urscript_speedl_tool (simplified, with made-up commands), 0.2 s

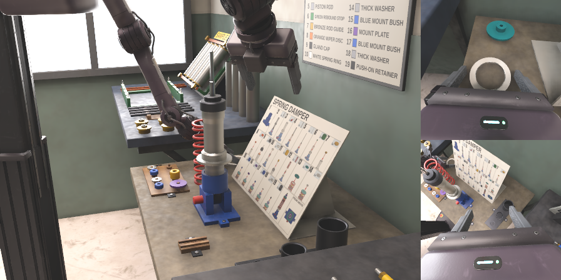R 115 163 825, 29 81 52, 87 0 -49, 83. L 75 557 1481, 76 62 21, 26 0 -96, 110. Base. Camera 575, -1 31 95, 100 3 0

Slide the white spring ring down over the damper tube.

right: speedl(in_tool([-0.004, 0.003, -0.001, 0.00, 0.00, 0.00]), a=5)
right: rq_move(63)
left: speedl(in_tool([-0.005, 0.000, 0.006, 0.00, 0.00, 0.00]), a=5)
left: rq_move(0)
set_base([0.000, 0.000, 0.00])
